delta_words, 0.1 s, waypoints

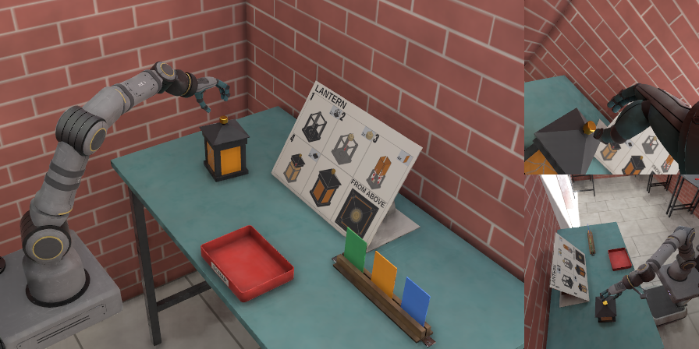R -131 871 1600, 31 92 23, 74 -38 56, 44, tips 13 11 104, 18 67 105, 3 67 105. Base. Camera 1101, 0 57 82, 100 0 0

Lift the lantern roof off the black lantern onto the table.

R right 9 down 19 away 1 cw 1 close 11t501511499i500493500m500497500 B500501500
